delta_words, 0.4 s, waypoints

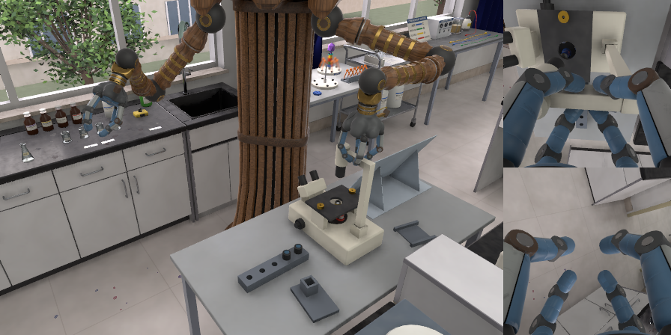R -565 604 1268, -35 71 -61, -91 -10 40, 50, tips 0 -35 179, 35 0 179, 0 35 179, -35 0 179. L 357 686 1177, -2 100 5, 99 3 -16, 28, tips 0 24 178, 22 4 176, -3 -23 177, -22 -6 176. Base. Camera 1073, -1 52 85, 100 2 0

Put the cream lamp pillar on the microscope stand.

R right 0 tipaway 0 close 1t500500500i500500500m500500500r500500501 L down 7 tipaway 0 close 15t497479487i481482489m517523485r521520487 B500500500
